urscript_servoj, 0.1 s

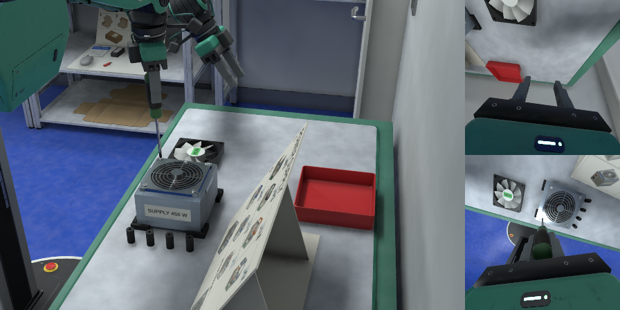R joints 128 27 -118 121 -65 67 52, 449 -81 267, 1 0 -100, 46 -89 0, 29. L joints 92 51 -97 128 54 -76 79, 564 182 202, 57 -5 -82, 8 100 0, 50. Torso joints 680. Base. Camera 859 -1146 795, -19 84 -52, 98 22 0
servoj([2.2259, 0.4760, -2.0671, 2.1085, -1.1355, 1.1643, 0.9156]) # right
rq_move(188) # right
servoj([1.6097, 0.8830, -1.6935, 2.2289, 0.9345, -1.3227, 1.3726]) # left
rq_move(139) # left
set_torso([0.680])
set_base([0.000, 0.000, 0.0000])

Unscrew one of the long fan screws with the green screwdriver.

servoj([2.2889, 0.4403, -2.1335, 2.1060, -1.0838, 1.1083, 1.3448]) # right
rq_move(255) # right
servoj([1.6119, 0.8836, -1.6920, 2.2295, 0.9376, -1.3237, 1.3715]) # left
set_torso([0.679])
